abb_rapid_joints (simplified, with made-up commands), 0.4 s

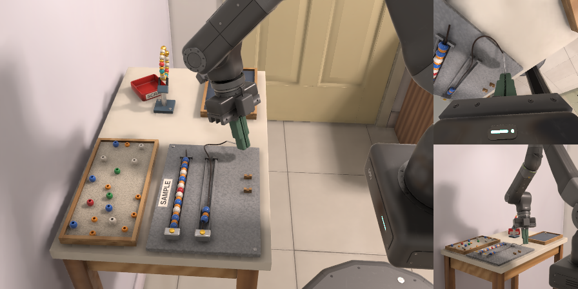R joints 13 47 94 11 57 21, 438 -121 36, -25 22 -94, -66 -75 0, 1. Torso joints 484. Base. Camera 443 575 637, 6 -75 -66, -100 -7 0
MoveAbsJ [13.5,46.9,93.7,10.6,57.2,20.7], v10, fine, tool0;
g_MoveTo 1.3;
Set_torso [484.4];
Set_base [0.0,0.0,0.0];

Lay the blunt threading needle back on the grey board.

MoveAbsJ [10.7,44.7,98.1,17.6,49.4,40.6], v100, fine, tool0;
g_MoveTo 0.0;
